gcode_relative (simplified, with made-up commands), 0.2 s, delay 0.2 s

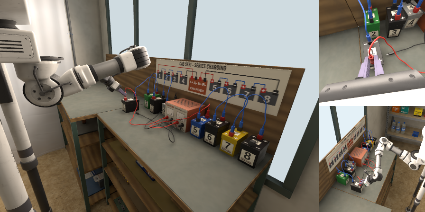R 662 302 136, 72 1 -70, 2 -100 0, 13. Base. Camera 236 -636 410, 59 74 -33, 79 -61 4

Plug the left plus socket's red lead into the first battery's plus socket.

G91 G1 X0.9 Y0.2 Z-5.3 A0.0 B0.0 C0.0 S0.4
